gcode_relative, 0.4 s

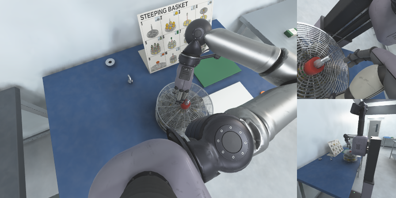R 246 -222 214, 1 -1 -100, -76 65 -1, 68, tips 13 -1 104, 20 80 105, 6 80 105, -8 34 56. Base. Head -24 67. Camera 102 -26 646, 36 -16 -92, -41 -91 0

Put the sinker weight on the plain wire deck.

G91 G1 X67.9 Y33.2 Z-23.4 A-0.3 B-0.3 C-16.4 S69.2
